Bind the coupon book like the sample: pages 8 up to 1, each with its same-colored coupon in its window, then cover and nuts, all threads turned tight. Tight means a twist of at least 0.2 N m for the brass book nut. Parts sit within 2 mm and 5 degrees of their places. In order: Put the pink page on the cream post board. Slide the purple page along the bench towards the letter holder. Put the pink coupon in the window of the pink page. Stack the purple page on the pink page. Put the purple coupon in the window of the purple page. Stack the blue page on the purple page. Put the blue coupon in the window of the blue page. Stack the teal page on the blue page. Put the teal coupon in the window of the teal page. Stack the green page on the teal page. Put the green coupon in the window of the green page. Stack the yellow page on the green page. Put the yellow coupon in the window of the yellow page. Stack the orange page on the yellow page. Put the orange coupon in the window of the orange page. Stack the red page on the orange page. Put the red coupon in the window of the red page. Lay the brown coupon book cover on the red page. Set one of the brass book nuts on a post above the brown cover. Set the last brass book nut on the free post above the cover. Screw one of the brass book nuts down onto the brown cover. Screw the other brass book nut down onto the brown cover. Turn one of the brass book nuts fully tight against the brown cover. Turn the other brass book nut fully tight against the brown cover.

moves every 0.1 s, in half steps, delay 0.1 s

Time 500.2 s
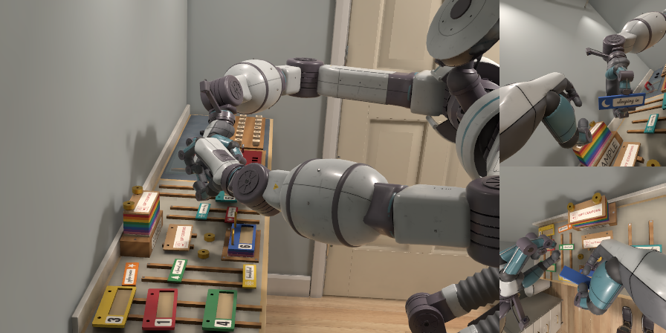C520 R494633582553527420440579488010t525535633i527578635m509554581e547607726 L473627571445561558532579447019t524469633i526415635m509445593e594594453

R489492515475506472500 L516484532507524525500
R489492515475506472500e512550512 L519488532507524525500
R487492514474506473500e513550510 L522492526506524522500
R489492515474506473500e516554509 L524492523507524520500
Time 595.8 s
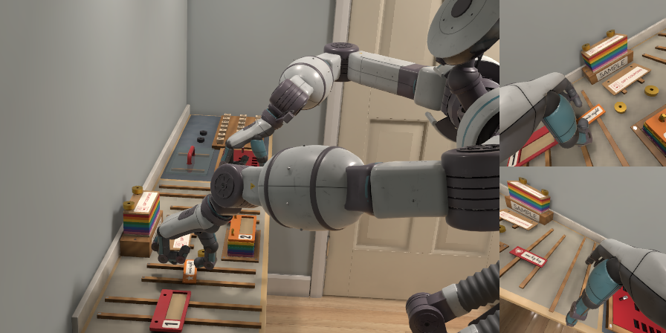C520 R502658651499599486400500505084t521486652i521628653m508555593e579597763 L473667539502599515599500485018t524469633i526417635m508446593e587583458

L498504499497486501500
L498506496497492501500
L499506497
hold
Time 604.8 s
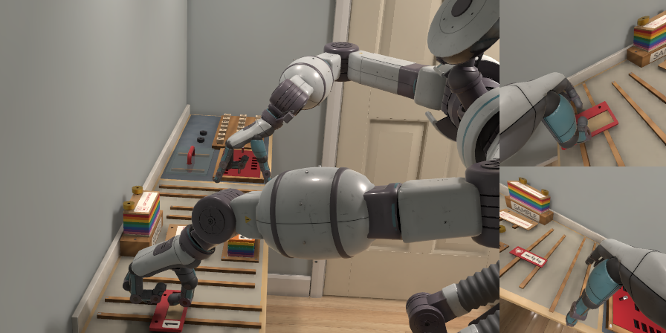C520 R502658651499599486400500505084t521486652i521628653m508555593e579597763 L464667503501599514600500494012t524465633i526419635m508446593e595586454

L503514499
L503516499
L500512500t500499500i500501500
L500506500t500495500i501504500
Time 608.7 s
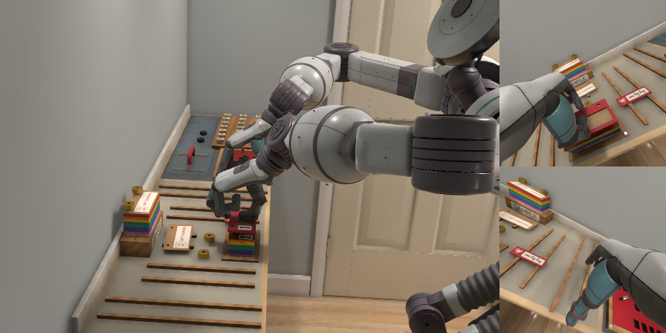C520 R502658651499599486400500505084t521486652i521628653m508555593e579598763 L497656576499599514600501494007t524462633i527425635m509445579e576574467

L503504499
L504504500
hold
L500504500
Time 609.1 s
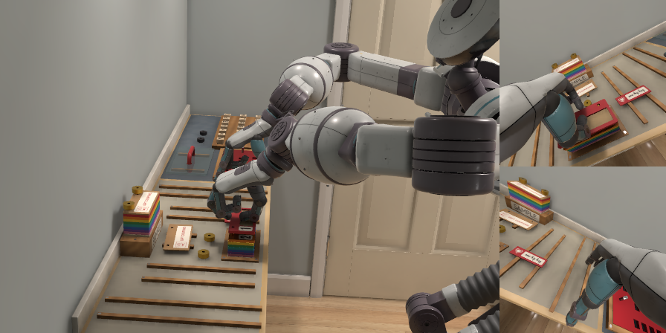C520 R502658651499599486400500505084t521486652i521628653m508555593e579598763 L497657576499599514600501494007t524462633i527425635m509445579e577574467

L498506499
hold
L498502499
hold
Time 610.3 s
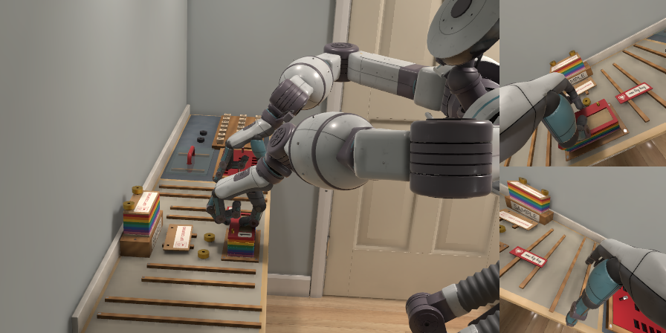C520 R502658651499599486400500505084t521486652i521628653m508555593e579598763 L497660576499599514600501494008t524462633i527424635m509445579e576575467

L498472511t500501500i500497500m500500507e497490505
L497474533t500504500i499495500m500502509e478484522
L495482560t500504500i499495500m500501509e454482543
L493498584498498499500m500500507e432480565
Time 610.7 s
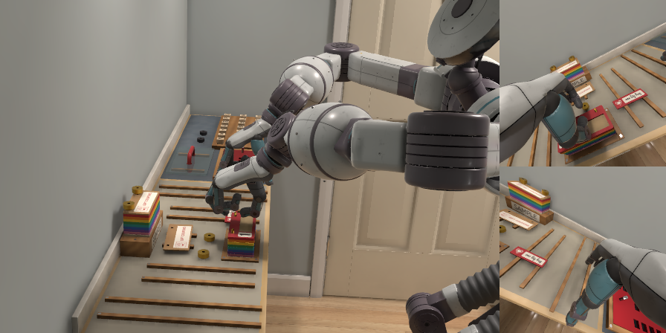C520 R502658651499599486400500505084t521486652i521628653m508555593e579598763 L496655583499599514600501494013t524466633i526418635m509447588e571572471

L493514595e422484579
L491532594e422496582
L492542586500500500500e430508577
L497546565e445522558
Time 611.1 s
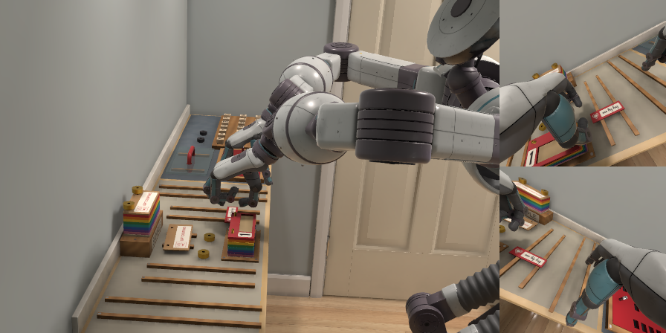C520 R502658651499599486400500505084t521486652i521628653m508555593e579597763 L495661603500599513600500495016t524468633i525416635m508446592e555571489

L496538546m500500501
L497526529
L499518518
L499506509
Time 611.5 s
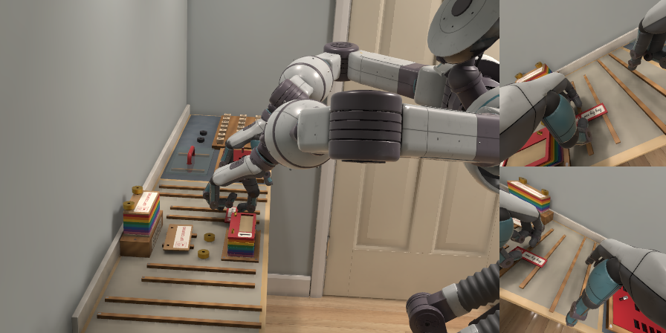C520 R502658651499599486400500505084t521486652i521628653m508555593e579597763 L494667611500599513600500495016t524468633i525416635m508446593e549574496

hold
L500500500
hold
hold
L502508501
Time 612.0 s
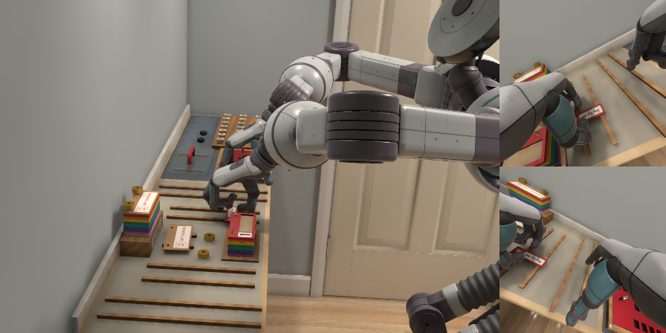C520 R502658651499599486400500505084t521486652i521628653m508555593e579597763 L494668611500599514600501495016t524468633i525416635m508446593e548574496

L503514502501502498500
L503516502
L502514501500500500500t500499501i500502500
Lt500496500i501505500
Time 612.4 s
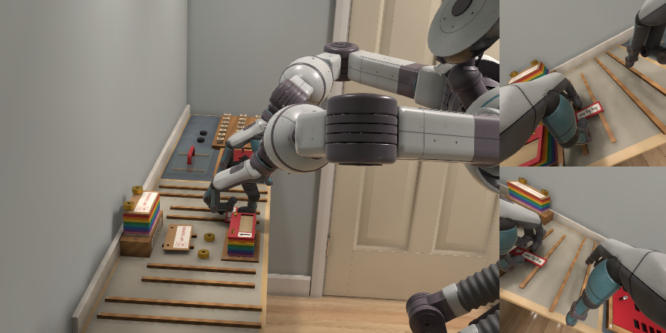C520 R502658651499599486400500505084t521486652i521628653m508555593e579597763 L495670611501599514600500494016t524468633i525416635m508446593e548575496

L500502500
Lt500496500i501505500
Li500505500
Lt500502500i499500500
Lt500501499i500502499m500500499
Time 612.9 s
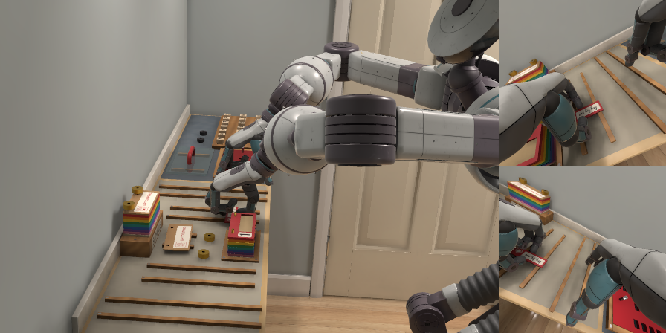C520 R502658651499599486400500505084t521486652i521628653m508555593e579597763 L495671612501599514600500495010t524464634i526422636m508446593e548576496

Lt500499498i500503498m500501496
L501498498t500497499i501504499
L502482497m500500496
L504464489m500500496
L507444472m500500496
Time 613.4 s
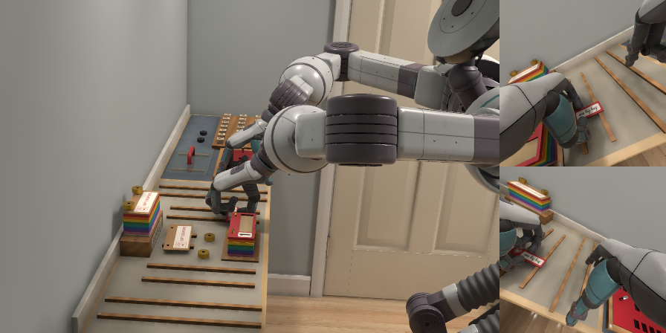C520 R502658651499599486400500505084t521486652i521628653m508555593e579597763 L495670611501599514600500495010t524465633i526422636m509447589e548575496

L512432451i500504498m500500496
L519440428m500500496e565482429
L522460411503500499500e577500415
L524482403m500499497e584514412
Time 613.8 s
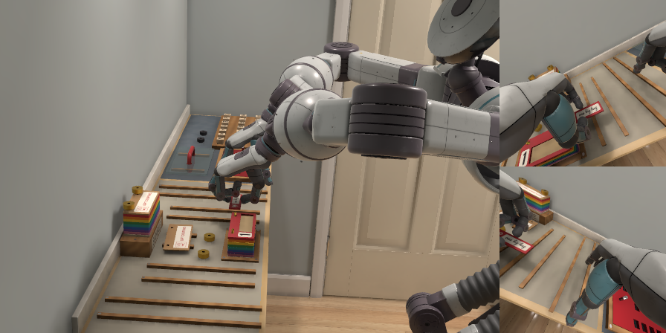C520 R502658651499599486400500505084t521486652i521628653m508555593e579597763 L498657601500599514600501495010t524465633i526422636m509446584e558569485

L523494405e583522417
L520508422501500498500
L513512445
L507518472
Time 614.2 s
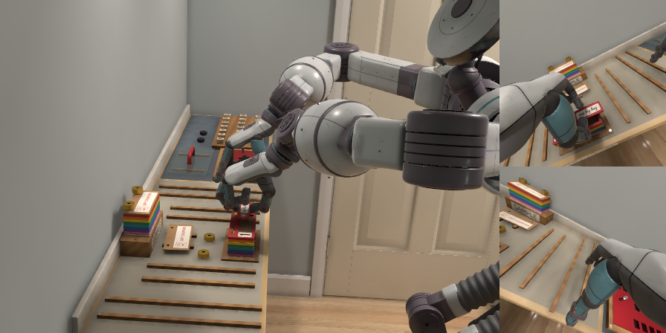C520 R502658651499599486400500505084t521486652i521628653m508555593e579598763 L503655580500599516600501495011t524465634i526422636m509446581e577574466

L502520489
hold
hold
L500500500
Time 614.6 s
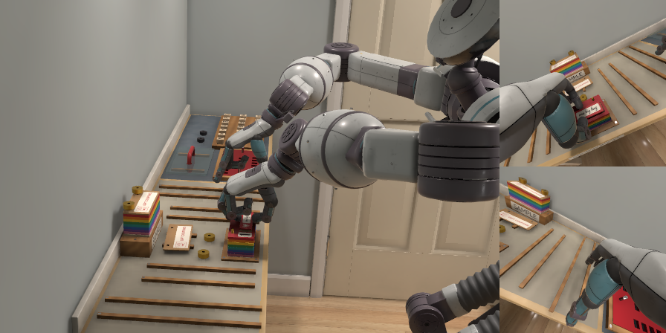C520 R502658651499599486400500505084t521486652i521628653m508555593e579598763 L503658577501599516600500495011t524465634i526422636m509445581e578576465

hold
hold
hold
L498504503
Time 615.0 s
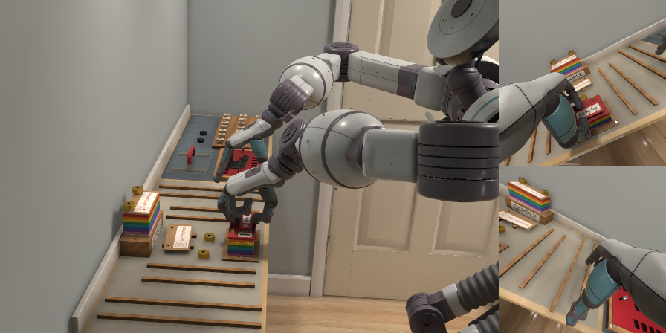C520 R502658651499599486400500505084t521486652i521628653m508555593e579598763 L503658577501599516600500495011t524465634i526422636m509445581e578576465

L500506504499498502500
L500506504
L499506502
L501502498
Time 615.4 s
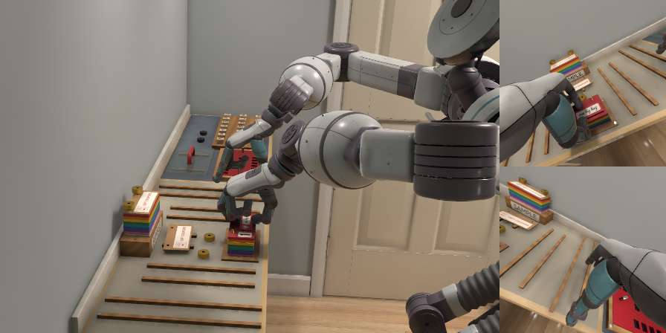C520 R502658651499599486400500505084t521486652i521628653m508555593e579598763 L503659578500599515600501496011t524465634i526422636m509445581e577576466

L503502495
L503502495
L502502497
L500502500
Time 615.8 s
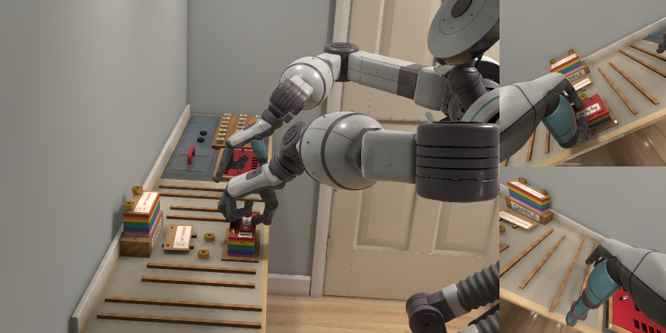C520 R502658651499599486400500505084t521486652i521628653m508555593e579598763 L504660578500599515600501496011t524465633i526422636m509445581e578576465

L499502502i500503499m500499500
Lt500499500i500501500m500499500
L499502502t500501500i500499500m500501500
Lm500501500
L498500499t500502500i500498500
L499488497
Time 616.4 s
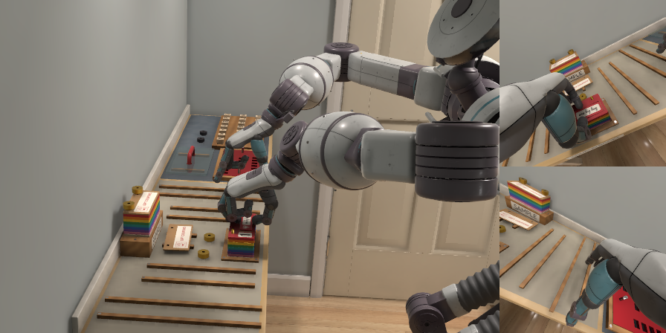C520 R502658651499599486400500505084t521486652i521628653m508555593e579598763 L504660578500599515600501496011t524465633i526422636m509446581e577576466

L500476493t500504500i499496500
L496474475498502499500t500503500i499495500m500500505
L494480455t500501500m500500508
L491490444
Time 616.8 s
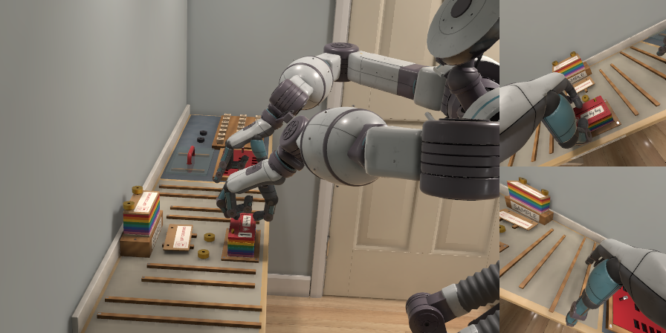C520 R502658651499599486400500505084t521486652i521628653m508555593e579598763 L503655574500599514600500495017t524469633i525417636m509446584e583575462

L493498445498500499500m500500507e540522470
L495498458e531516479
L496498472
L498498487
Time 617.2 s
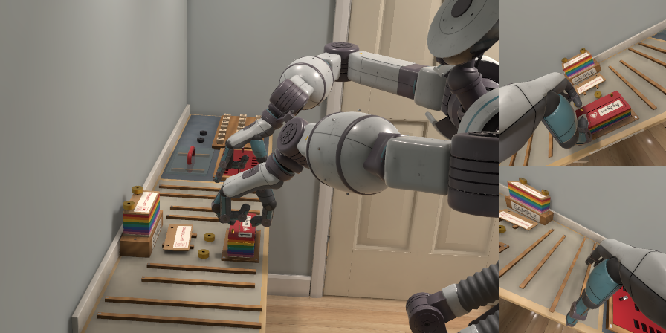C520 R502658651499599486400500505084t521486652i521628653m508555593e579598763 L502654564501599514600500495017t524468633i525416636m509446591e589578458

Li500500499
L500500500
hold
hold
Lm500500501
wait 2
Lt500501502i499499503
Lt501507509i498490512
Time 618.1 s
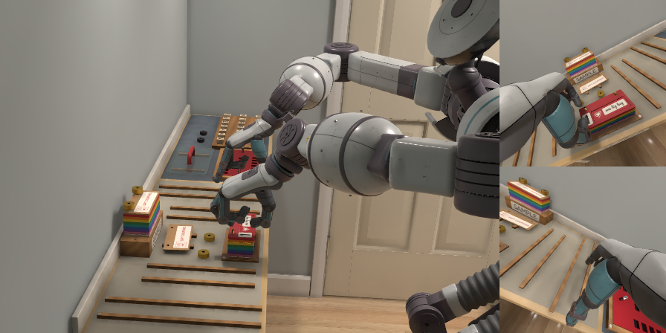C520 R502658651499599486400500505084t521486652i521628653m508555593e579598763 L501654562501599514600500495017t524468633i525415635m509446593e590578457

Lt501520519i496473519
Lt500537518i497464515
Lt498533511i499468506
Lt498525501i501484500
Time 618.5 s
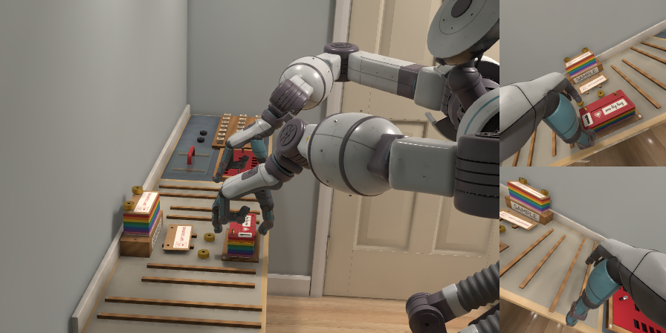C520 R502658651499599486400500505084t521486652i521628653m508555593e579598763 L501654562501599514600500495061t525495654i521383655m509446593e590578457

Lt497511498i500492498
Lt498506498i500497499
Lt499503499
Ri500499500 Lt500497501i500501501
